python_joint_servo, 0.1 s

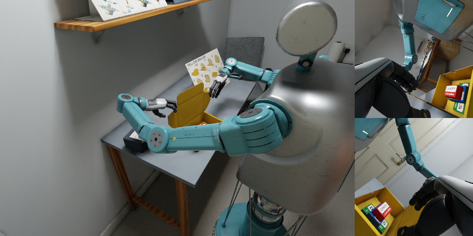R joints 50 40 -35 80 118 -83 -79, 476 -165 183, 0 51 -86, -16 85 51, 46, tips 15 17 125, 21 77 125, 4 78 126. L joints 65 23 -32 50 112 -106 -107, 518 147 206, 0 -61 -80, 57 65 -50, 47, tips 15 -16 124, 21 -78 125, 4 -78 125. Torso joints 338. Base. Camera -75 623 734, 60 -53 -60, -69 -72 -5
right.servo_j([0.864, 0.697, -0.607, 1.403, 2.053, -1.442, -1.376])
right.gripper.move(0.046)
right.move_thumb(0.015, 0.017, 0.125)
right.move_index(0.021, 0.077, 0.125)
right.move_middle(0.004, 0.078, 0.126)
left.servo_j([1.127, 0.399, -0.559, 0.870, 1.947, -1.858, -1.869])
left.gripper.move(0.047)
left.move_thumb(0.015, -0.016, 0.124)
left.move_index(0.021, -0.078, 0.125)
left.move_middle(0.004, -0.078, 0.125)
torso.move(0.338)
base.move(0.000, 0.000, 0.000)

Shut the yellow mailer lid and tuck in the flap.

right.servo_j([0.977, 0.600, -0.612, 1.192, 2.068, -1.623, -1.611])
right.move_thumb(0.015, 0.016, 0.125)
right.move_index(0.021, 0.078, 0.126)
right.move_middle(0.004, 0.077, 0.125)
left.servo_j([1.130, 0.399, -0.561, 0.868, 1.945, -1.859, -1.868])
left.move_thumb(0.015, -0.015, 0.124)
